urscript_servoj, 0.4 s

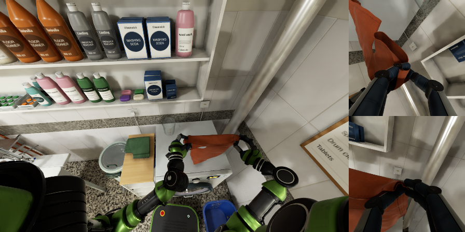R joints 46 -13 131 73 -99 18, 483 -335 1254, 98 8 -16, 13 -94 32, 0, tips 0 -9 143, 12 3 146, -12 2 145. L joints -56 -15 135 -76 -65 -78, 447 -33 1267, 82 -37 -44, 57 61 55, 0, tips 0 2 144, 12 -1 147, -12 -5 147. Torso joints 818. Base. Head 5 48. Camera 110 6 1823, 67 6 -74, 9 -100 0
servoj([0.8006, -0.2200, 2.2795, 1.2751, -1.7357, 0.3061]) # right
rq_move(255) # right
set_thumb([0.000, -0.009, 0.143]) # right
set_index([0.012, 0.003, 0.146]) # right
set_middle([-0.012, 0.002, 0.145]) # right
servoj([-0.9790, -0.2587, 2.3527, -1.3297, -1.1422, -1.3534]) # left
rq_move(255) # left
set_thumb([0.000, 0.002, 0.144]) # left
set_index([0.012, -0.001, 0.147]) # left
set_middle([-0.012, -0.005, 0.147]) # left
set_torso([0.818])
set_base([0.000, 0.000, 0.0000])
set_head([0.0857, 0.8389])

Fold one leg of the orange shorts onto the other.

servoj([0.8089, -0.2298, 2.2771, 1.2814, -1.7292, 0.3093]) # right
set_thumb([0.000, 0.018, 0.127]) # right
set_index([0.012, -0.021, 0.131]) # right
set_middle([-0.012, -0.019, 0.133]) # right
servoj([-0.9891, -0.2518, 2.3584, -1.3187, -1.1617, -1.3792]) # left
set_thumb([0.000, -0.027, 0.124]) # left
set_index([0.012, 0.025, 0.131]) # left
set_middle([-0.012, 0.021, 0.131]) # left
set_base([0.000, 0.000, -0.0002])
